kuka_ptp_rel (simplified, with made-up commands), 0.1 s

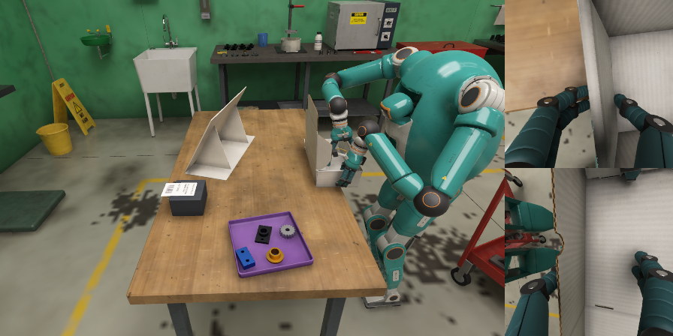R joints 65 42 -69 116 81 -82 84, 294 -41 836, -22 18 -96, 98 3 -22, 85, tips 0 -29 148, 12 74 147, -12 72 146. L joints 32 32 -38 128 33 -109 140, 355 125 826, 25 -5 -97, -21 -98 0, 34, tips 0 46 146, 12 -6 147, -12 -4 146. Torso joints 482. Base. Camera 711 1049 1495, -1 -84 -54, -100 2 -2

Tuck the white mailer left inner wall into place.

R: PTP_REL {A1 -0.02, A2 0.03, A3 0.00, A4 0.05, A5 -0.01, A6 0.02, A7 0.01}
R: GRIP(86.3)
L: GRIP(0.0)
L: SET_thumb({thumb_x 0.0, thumb_y -2.4, thumb_z -0.5})
L: SET_index({index_x 0.0, index_y 2.7, index_z -1.6})
L: SET_middle({middle_x 0.0, middle_y 1.9, middle_z -0.9})
